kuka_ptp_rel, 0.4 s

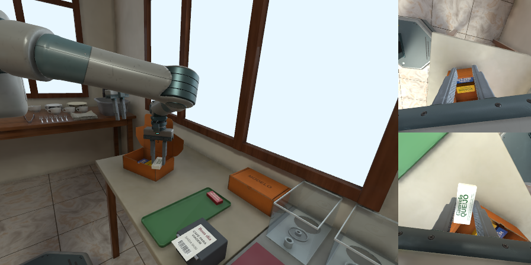R joints 80 40 -107 107 75 -71 31, 550 -205 129, -1 0 -100, -63 77 0, 39. L joints 100 45 -115 114 91 -63 -7, 558 201 257, 3 -14 -99, 96 27 0, 35. Torso joints 826. Base. Camera 72 -896 556, 70 64 -31, 69 -72 7

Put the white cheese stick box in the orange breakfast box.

R: PTP_REL {A1 -1.72, A2 -9.90, A3 3.25, A4 -10.92, A5 1.87, A6 -1.69, A7 13.56}
R: GRIP(35.5)
L: PTP_REL {A1 0.03, A2 0.02, A3 0.00, A4 0.07, A5 -0.02, A6 -0.01, A7 0.06}
